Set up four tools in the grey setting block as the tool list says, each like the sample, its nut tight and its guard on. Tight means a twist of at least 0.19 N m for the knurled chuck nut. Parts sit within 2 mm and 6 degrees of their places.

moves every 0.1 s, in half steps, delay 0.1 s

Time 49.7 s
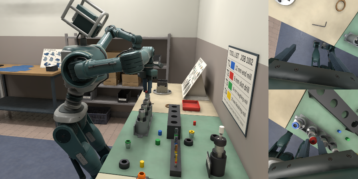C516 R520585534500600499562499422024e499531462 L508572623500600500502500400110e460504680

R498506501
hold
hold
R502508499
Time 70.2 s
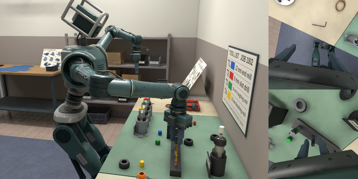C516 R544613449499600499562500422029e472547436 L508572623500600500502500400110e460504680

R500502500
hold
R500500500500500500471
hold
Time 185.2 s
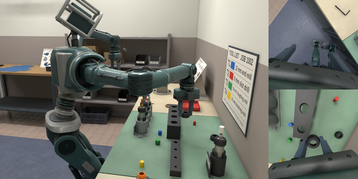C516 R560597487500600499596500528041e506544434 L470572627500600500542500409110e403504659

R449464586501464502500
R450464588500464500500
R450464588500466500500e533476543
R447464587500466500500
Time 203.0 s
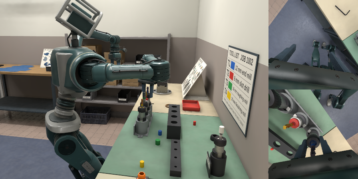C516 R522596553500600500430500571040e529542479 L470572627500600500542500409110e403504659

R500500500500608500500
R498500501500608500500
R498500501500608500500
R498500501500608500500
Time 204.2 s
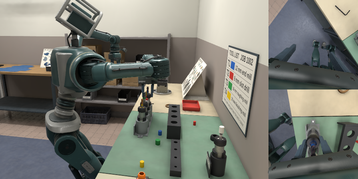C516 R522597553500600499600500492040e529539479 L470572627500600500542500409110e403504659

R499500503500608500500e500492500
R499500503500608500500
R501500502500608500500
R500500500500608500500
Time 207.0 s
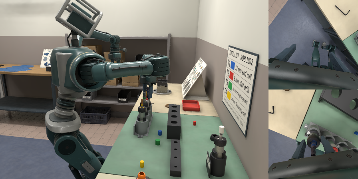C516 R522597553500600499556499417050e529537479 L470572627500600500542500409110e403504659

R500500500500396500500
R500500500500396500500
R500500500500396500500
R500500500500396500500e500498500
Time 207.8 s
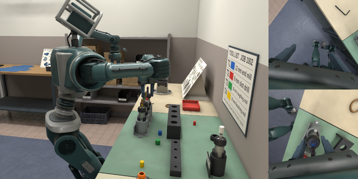C516 R522597553500600499584501554050e529540479 L470572627500600500542500409110e403504659

R500500500500396500500
R500500500500396500500e500500500
R500500500500396500500
R502500499500398500500
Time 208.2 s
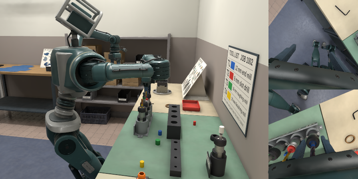C516 R522597554500600499521500598050e529541479 L470572627500600500542500409110e403504659

R500500500500398500500
R500500500500396500500
R499500498500396500500e499498503
R500500500500396500500
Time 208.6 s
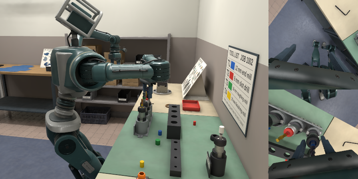C516 R522597553500600499447500585050e529542479 L470572627500600500542500409110e403504659

R500500500500396500500
R500500500500396500500
R500500500500414500500
R500500500500454500500
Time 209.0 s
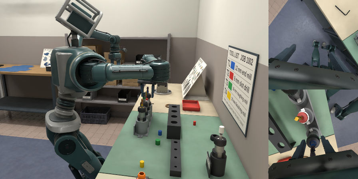C516 R522597553500600499403500524050e529543479 L470572627500600500542500409110e403504659

R500500500500486500500
hold
R500500500500500500460
R500500500500500500460
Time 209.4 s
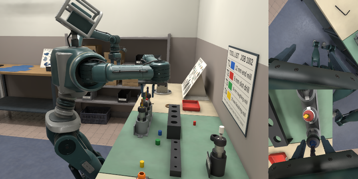C516 R522597553500600499401500512049e529543479 L470572627500600500542500409110e403504659

R500500500500500500460
R500500500500500500490
R500500500499516498490
R500500500500556500490e499492503
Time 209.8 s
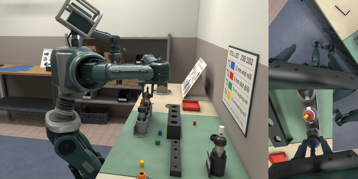C516 R522597553500600499401500513041e529543479 L470572627500600500542500409110e403504659

R500500500500590500500
R500500500500602500500
R500500500500604500500
R500500500500604500500
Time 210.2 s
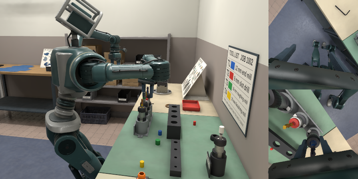C516 R522597553500600500429500570041e529542479 L470572627500600500542500409110e403504659

R500500500500604500500
R498500501500604500500e499490503
R498500501500604500500
R498500501500602500500
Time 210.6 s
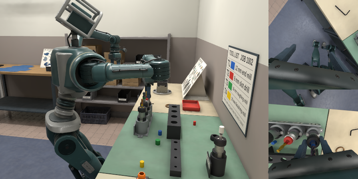C516 R522597553500600500499500600041e529541478 L470572627500600500542500409110e403504659

R498500501500602500500
R498500501500604500500
R498500501501604502500
R499500503501604502500e499492503
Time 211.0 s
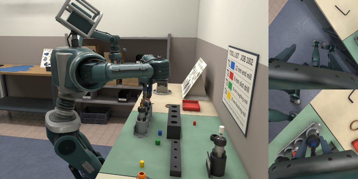C516 R522597553501600499562500578041e529541479 L470572627500600500542500409110e403504659

R499500503501604502500
R499500503500604500500
R499500503500604500500
R499500503501604502500
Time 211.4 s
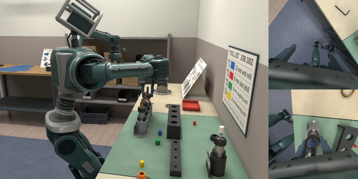C516 R522597553501600499600499502041e529539479 L470572627500600500542500409110e403504659

R499500503501604502500
R499500503501602502500e499488498
R499500503500586500500
R499500503500548500500
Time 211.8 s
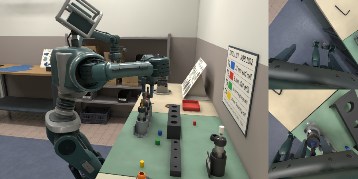C516 R522597553500600499574499433041e529538479 L470572627500600500542500409110e403504659

hold
R501500502503502501500
hold
hold
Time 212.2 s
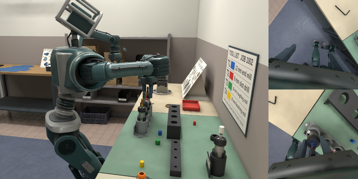C516 R522597553500600499564499424041e529538479 L470572627500600500542500409110e403504659

R501500502501544502500
R499500503501586502500
R501500502500592500500
R501500502500580500500
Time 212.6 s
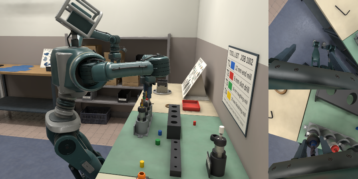C516 R522597553500600499538499407041e529538479 L470572627500600500542500409110e403504659

R501500502502550499500
hold
hold
hold
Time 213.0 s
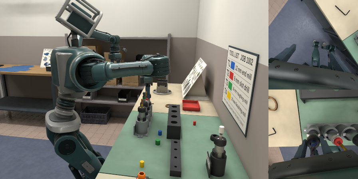C516 R522597553501600499501499400041e529537479 L470572627500600500542500409110e403504659

R498500501501516502500
R498500501501534502500
R501500502500540500500
R501500502500540500500
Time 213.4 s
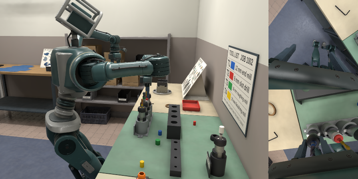C516 R522597553500600499485499401040e529537479 L470572627500600500542500409110e403504659

R501500502500524500500
R500500500500510500500
hold
hold
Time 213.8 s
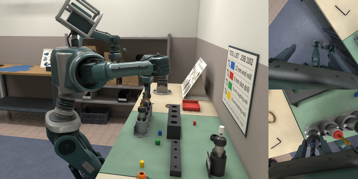C516 R522597553500600499472499404040e529537479 L470572627500600500542500409110e403504659

R501500502500504500514
R501500502500504500511
hold
hold
hold
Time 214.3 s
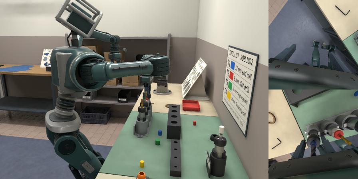C516 R522597553500600499471499404051e529537479 L470572627500600500542500409110e403504659

hold
R499476498
R499452498
R500436500
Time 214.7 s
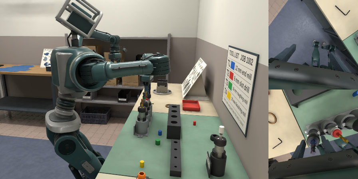C516 R522593553500600499470499404051e529536479 L470572627500600500542500409110e403504659

R502430499e493462500
R504438495500496500500
R510454489500492500500
R527474475500484500500
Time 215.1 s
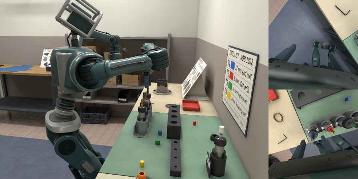C516 R523580553500600499472500404051e527529478 L470572627500600500542500409110e403504659

R539490460500476500500
R549504450500468500500
R554512447500464500500
R558518445500464500500
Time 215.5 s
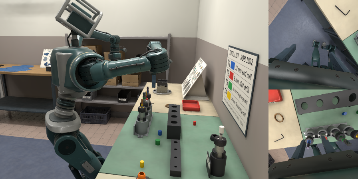C516 R532578544500600500492500400051e526531471 L470572627500600500542500409110e403504659

R558520445500464500507
R558522445499464498500
R558526445499464498500
R560528444499462498500
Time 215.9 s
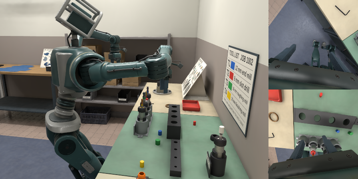C516 R544583531500600499519499402058e523535461 L470572627500600500542499409110e403504659

R558528445500462500500e488508472
R558528445500464500500e489510474
R558528445500464500500e489512478
R558530445499462498500
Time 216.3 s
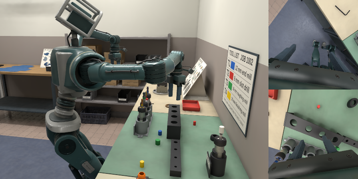C516 R557589519499600499545500411058e521538454 L470572627500600500542500409110e403503659

R558530445499462498500
R558530445500464500500
R557532443500464500500
R558532445499462498500
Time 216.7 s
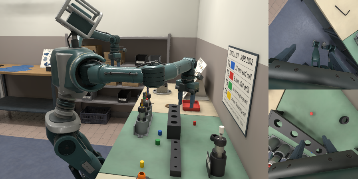C516 R569596507499600499568500427058e520542452 L470572627500600500542500409110e403504659

R558534445501462497500
R558536445502464499500
R558536445500464500500
R558538445499462498500
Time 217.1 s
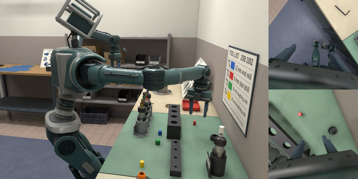C516 R582604494499600500585501448058e520545452 L470572627500600500542500409110e403504659

R556540446499462498500
R555546448499466498500
R550548454500468500500
R535544470500478500500
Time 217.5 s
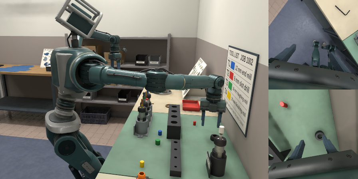C516 R594613482499600499596501472058e523549458 L470572627500600500542500409110e403504659

R519536484499488498500
R507522496
hold
R501500502
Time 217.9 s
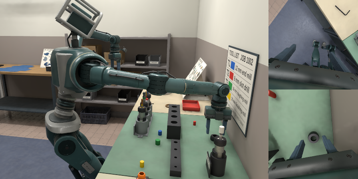C516 R597619479499600499598501481058e525553464 L470572627500600500542500409110e403504659

hold
R500502500
R503516501
R502530499
R500532500
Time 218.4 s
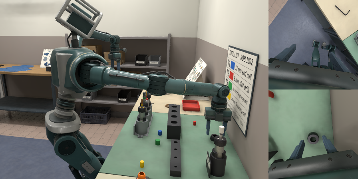C516 R598622479499600499598500481058e525554464 L470572627500600500542500409110e403504659

R500526500
R501514502
hold
hold
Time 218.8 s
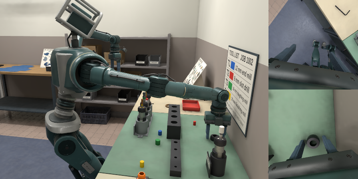C516 R598626479499600499598500481058e526556466 L470572627500600500542500409110e403504659

R499500498500500500460
R499500498500500500460
R500500500500500500460
R500500500500500500460
R500500500500500500490
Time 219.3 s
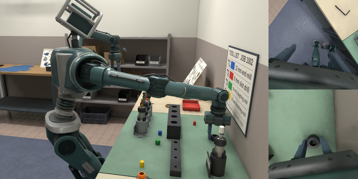C516 R598626479499600499598500481041e525556466 L470572627500600500542500409110e403504659

R500500500500500500490
R500500500500500500490
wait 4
R493480504500498500500
R484458512500492500500
R462442527500482500500
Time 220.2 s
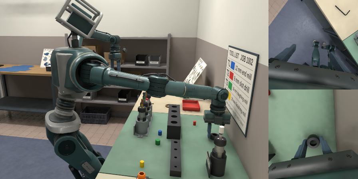C516 R597623480499600499598500482040e525555464 L470572627500600500542500409110e403504659

R441436542501474502500e474460441
R427438550501470502500e475464445
R422442553501466502500e474474453
R421446554501464502500e476478463
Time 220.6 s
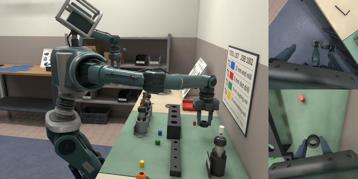C516 R584610489500600499600500502040e520548453 L470572627500600500542500409110e403504659

R419446555501466502500
R417450556501466502500
R418452558500464500500
R418452558500462500500
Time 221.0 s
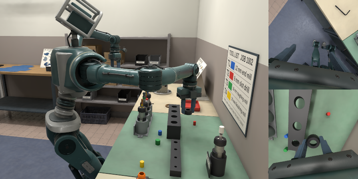C516 R566599501500600499596500528040e516544446 L470572627500600500542500409110e403504659

R418452558501464502500
R418452558501464502500
R418454558499462503500
R416456559499462503500
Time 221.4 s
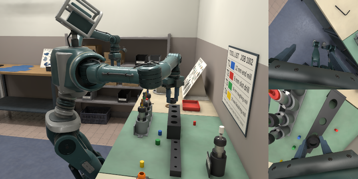C516 R549589513501600499585500553040e516541446 L470572627500600500542500409110e403504659

R415458560501464502500e516476530
R415460560501464502500e518472538
R416464559500462500500e520474542
R423474555500466500500
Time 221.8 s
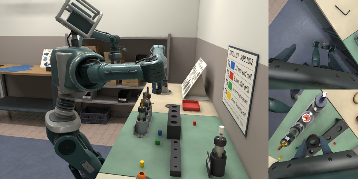C516 R531580526500600499567500574040e519536452 L470572627500600500542500409110e403504659

R434488546501472502500
R457504530501482502500
R480516514501490502500
R494514506
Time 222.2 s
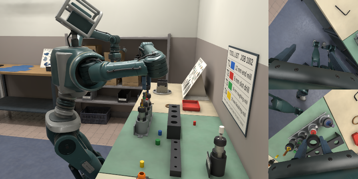C516 R519579535500600499553500585040e523534460 L470572627500600500542500409110e403504659

hold
hold
hold
R500508500
R501520502
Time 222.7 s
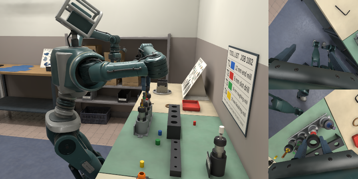C516 R518580535500600500552500585040e523534461 L470572627500600500542500409110e403504659

R501530502
R500536500
R500534500
R500530500
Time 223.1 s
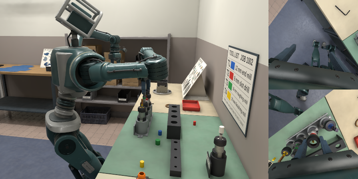C516 R519586535500600499552501585040e524537461 L470572627500600500542500409110e403504659

R500528500
R500526500
R500522500
R502516499
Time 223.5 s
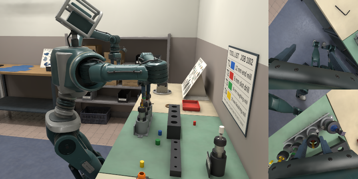C516 R519593535500600500552500585040e524540460 L470572627500600500542500409110e403504659

R500512500
R500508500
hold
hold
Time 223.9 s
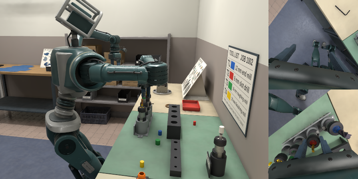C516 R519595535500600499552501585040e524541460 L470572627500600500542500409110e403504659

hold
R501502502500546500500e500494500
R501502502500590500500
R501502502500608500500
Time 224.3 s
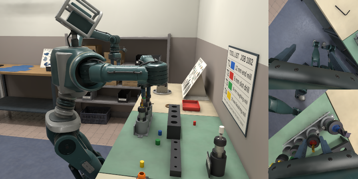C516 R519595535500600499563501578040e524541460 L470572627500600500542500409110e403504659

R501502502500610500500e500494500
R501502502500610500500
R501502502500610500500
R501502502500610500500
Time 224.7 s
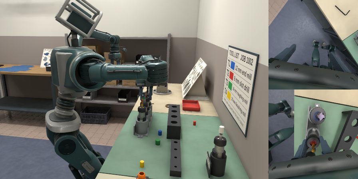C516 R519595535500600499600500508040e524540461 L470572627500600500542500409110e403504659

R501502502500610500500e500496500
R501502502500610500500
R501502502500608500500
R501502502500608500500e500494500
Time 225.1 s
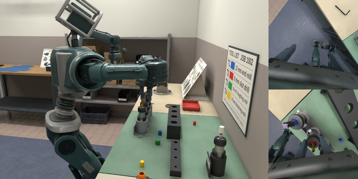C516 R519596535500600499581499441040e524539461 L470572627500600500542500409110e403504659

R501502502500610500500
R501502502500610500500
R501502502500610500500
R501502502500610500500e499490498
